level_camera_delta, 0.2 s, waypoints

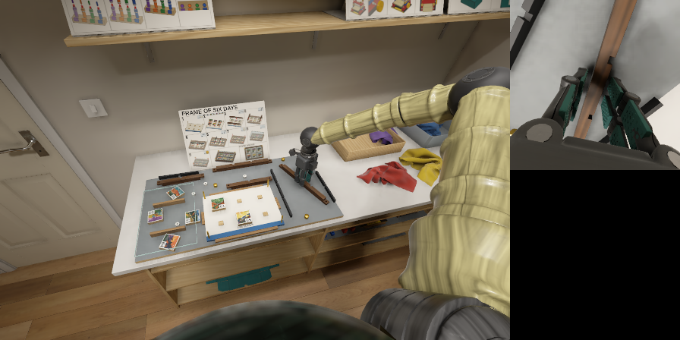R 221 750 713, 0 100 0, 79 0 61, 32. Base. Head -24 44. Camera 1649, 0 70 72, 100 0 0

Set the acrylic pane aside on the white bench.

R499499501500500500468 B500500500 E501500
